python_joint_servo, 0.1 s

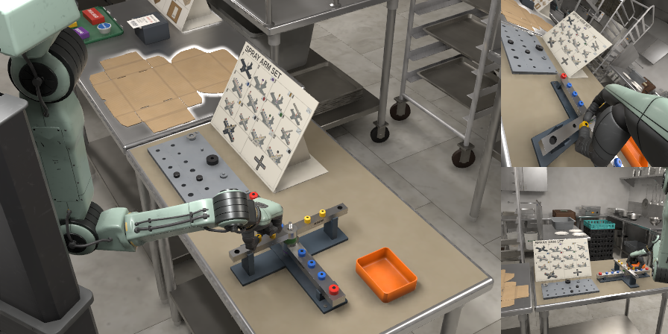R joints 64 -9 116 36 -86 -60, 356 -259 116, 7 0 -100, 100 0 7, 2, tips 22 41 128, 24 70 130, 8 54 76, -14 52 67. Torso joints 829. Base. Camera -636 -864 1265, 66 42 -62, 50 -86 -4
arm.servo_j([1.112, -0.163, 2.019, 0.630, -1.500, -1.039])
arm.gripper.move(0.002)
arm.move_thumb(0.022, 0.041, 0.128)
arm.move_index(0.024, 0.070, 0.130)
arm.move_middle(0.008, 0.054, 0.076)
arm.move_ring(-0.014, 0.052, 0.067)
torso.move(0.829)
base.move(0.000, 0.000, 0.000)

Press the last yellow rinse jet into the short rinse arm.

arm.servo_j([1.109, -0.163, 2.020, 0.626, -1.500, -1.036])
arm.gripper.move(0.000)
arm.move_thumb(0.025, 0.055, 0.122)
arm.move_index(0.026, 0.058, 0.123)
arm.move_middle(0.008, 0.053, 0.076)
